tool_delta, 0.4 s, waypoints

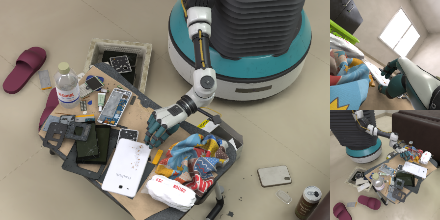R 2 1425 930, -54 70 -46, -54 -71 -45, 23, tips 15 26 124, 23 65 125, 6 65 125, -10 40 62, -22 40 56. Camera 1716, 2 80 60, 100 -3 0

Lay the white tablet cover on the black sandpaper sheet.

R483512464500500500499t499502500i500500501m501501500r500500502l501499503
